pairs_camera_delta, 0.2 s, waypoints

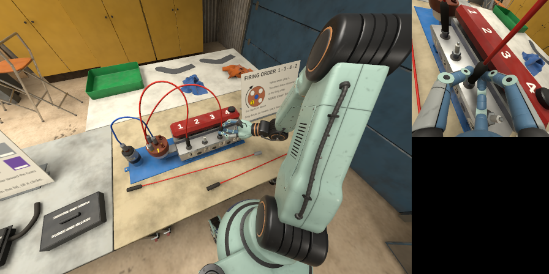R 88 -37 700, -83 -3 56, 41 -71 58, 10, tips 0 -22 150, 6 6 144, -6 7 144. Base. Head -20 55. Camera 697, 0 -58 -82

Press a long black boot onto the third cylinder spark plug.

position x=+0 y=-1 z=+1 rotation rx=+0.0 ry=+0.3 rz=-0.2 grip=-10 thumb thumb_x=+0 thumb_y=+19 thumb_z=-8 index index_x=-13 index_y=-12 index_z=-10 middle middle_x=+13 middle_y=-14 middle_z=-11 | base forward=+0 left=+0 turn_left=+0.0
